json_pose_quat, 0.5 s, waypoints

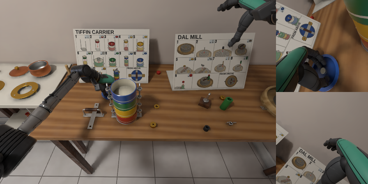R 578 -295 379, 56 10 -82, 81 14 57, 96, tips 15 -19 120, 21 113 120, 3 113 122, -12 114 118, -26 105 102. L 616 153 18, 5 4 -100, -64 77 0, 29, tips 15 -25 124, 24 -69 125, 6 -69 126, -10 -40 66, -21 -39 60. Base. Head 0 42. Camera 112 0 542, 70 0 -72, 0 -100 0
{"right": {"position": [0.578, -0.295, 0.379], "rotation": [0.192, 0.612, 0.731, 0.231], "gripper": 0.096, "thumb": [0.015, -0.019, 0.120], "index": [0.021, 0.113, 0.120], "middle": [0.003, 0.113, 0.122], "ring": [-0.012, 0.114, 0.118], "little": [-0.026, 0.105, 0.102]}, "left": {"position": [0.616, 0.153, 0.018], "rotation": [0.032, -0.341, 0.940, 0.011], "gripper": 0.029, "thumb": [0.015, -0.025, 0.124], "index": [0.024, -0.069, 0.125], "middle": [0.006, -0.069, 0.126], "ring": [-0.010, -0.040, 0.066], "little": [-0.021, -0.039, 0.060]}, "base": [0.000, 0.000, 0.000], "head": [0.000, 0.734]}

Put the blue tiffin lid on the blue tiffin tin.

{"right": {"thumb": [0.015, -0.019, 0.119], "index": [0.021, 0.114, 0.120], "middle": [0.004, 0.113, 0.122], "little": [-0.028, 0.107, 0.100]}, "left": {"position": [0.616, 0.153, 0.017], "rotation": [0.034, -0.341, 0.939, 0.011], "gripper": 0.018, "thumb": [0.015, -0.029, 0.125], "index": [0.023, -0.062, 0.126], "middle": [0.006, -0.062, 0.125]}}
